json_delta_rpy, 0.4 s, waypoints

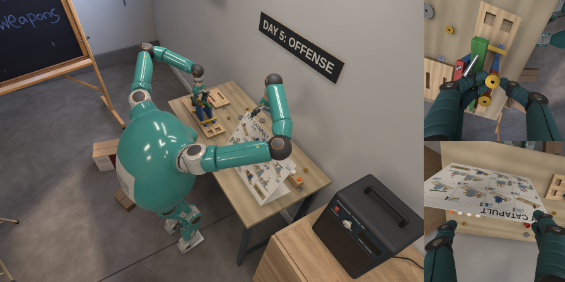R 453 -239 339, 0 0 -100, 0 100 0, 126, tips 0 -75 146, 12 74 147, -12 74 147. L 413 233 180, 4 0 -100, -100 -7 -4, 17, tips 0 16 145, 12 -19 146, -12 -16 146. Base. Camera -309 -760 1204, 42 51 -75, 77 -64 -1

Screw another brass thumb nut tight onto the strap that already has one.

{"right": {"position": {"x": 0.0, "y": -0.4, "z": -0.4}, "index": {"index_x": 0.0, "index_y": -0.1, "index_z": 0.0}, "middle": {"middle_x": 0.0, "middle_y": -0.1, "middle_z": 0.0}}, "left": {"position": {"x": 0.6, "y": -3.0, "z": 1.0}, "rotation": {"roll": 0.0, "pitch": 0.0, "yaw": 36.7}, "grip": 0.17, "thumb": {"thumb_x": 0.0, "thumb_y": 2.0, "thumb_z": 0.0}, "index": {"index_x": 0.0, "index_y": -3.0, "index_z": 0.0}, "middle": {"middle_x": 0.0, "middle_y": -2.0, "middle_z": 0.0}}, "base": {"forward": -0.1, "left": 0.0, "turn_left": 0.0}}
